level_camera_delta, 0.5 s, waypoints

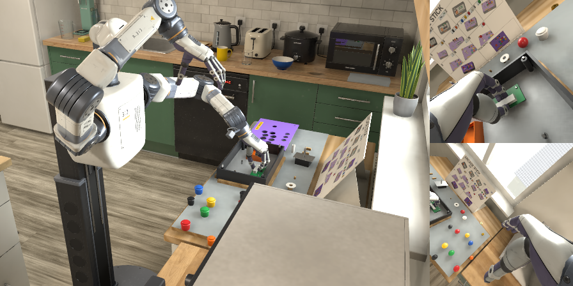R -34 378 1125, 0 100 0, 100 0 -5, 96, tips 15 -12 123, 21 106 124, 4 106 125, -13 107 122, -28 104 102. L 190 846 1472, 3 100 0, -94 3 35, 11, tips 15 -34 124, 24 -60 125, 7 -61 125, -10 -43 56, -22 -41 51. Camera 897, 1 45 89, 100 -2 0

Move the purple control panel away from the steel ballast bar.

R500500500 L501483501500500500572t500540500i500462500m500461500r500503505l501502505
